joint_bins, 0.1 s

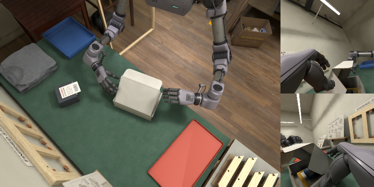R joints 9 13 102 79 -66 -14, 513 -114 121, -5 82 -57, 85 34 41, 96, tips 15 -12 123, 26 104 125, 5 106 125, -16 106 122, -39 99 105. L joints 13 32 97 117 -71 -53, 491 187 198, 5 -83 -56, -38 50 -78, 41, tips 15 -19 125, 23 -74 125, 5 -75 125, -13 -75 122, -34 -75 110. Torso joints 478. Base. Camera 935 187 1047, -41 -14 -90, -39 92 3

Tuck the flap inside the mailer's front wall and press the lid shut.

126 125 131 118 128 138 255 128 128 128 128 128 128 128 128 128 128 128 128 128 128 128 124 131 135 128 136 126 108 128 128 128 128 128 128 128 128 128 128 128 128 128 128 128 128 128 128 128
